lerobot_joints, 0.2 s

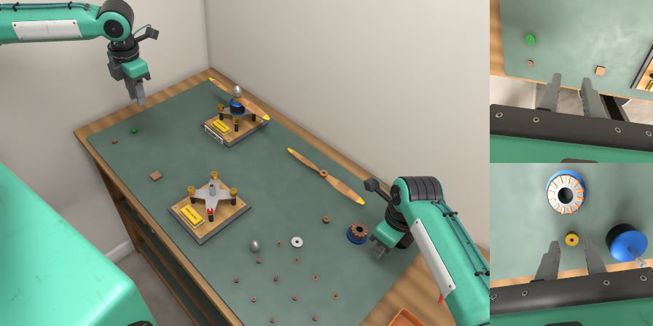R joints 71 52 -81 92 78 -84 -40, 618 -334 47, 0 0 -100, 98 -18 0, 33. L joints 106 66 -102 113 97 -90 -143, 520 358 216, 0 0 -100, -15 -99 0, 29. Torso joints 679. Base. Camera 109 -305 769, 54 40 -74, 61 -79 1
{"right_j1.pos": 71.2, "right_j2.pos": 52.2, "right_j3.pos": -81.2, "right_j4.pos": 92.0, "right_j5.pos": 78.5, "right_j6.pos": -84.0, "right_j7.pos": -39.9, "right_grip.pos": 30, "left_j1.pos": 105.7, "left_j2.pos": 66.3, "left_j3.pos": -101.7, "left_j4.pos": 112.8, "left_j5.pos": 96.5, "left_j6.pos": -90.0, "left_j7.pos": -143.1, "left_grip.pos": 26, "t1.pos": 679.3, "forward.pos": 0.0, "left.pos": 0.0, "turn_left.pos": 0.0}

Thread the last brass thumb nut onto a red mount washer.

{"right_j1.pos": 70.0, "right_j2.pos": 51.7, "right_j3.pos": -81.5, "right_j4.pos": 91.1, "right_j5.pos": 77.5, "right_j6.pos": -82.7, "right_j7.pos": -40.2, "right_grip.pos": 30, "left_j1.pos": 105.7, "left_j2.pos": 66.3, "left_j3.pos": -101.7, "left_j4.pos": 112.8, "left_j5.pos": 96.5, "left_j6.pos": -89.9, "left_j7.pos": -143.1, "left_grip.pos": 26, "t1.pos": 679.3, "forward.pos": 0.0, "left.pos": -0.1, "turn_left.pos": 0.0}
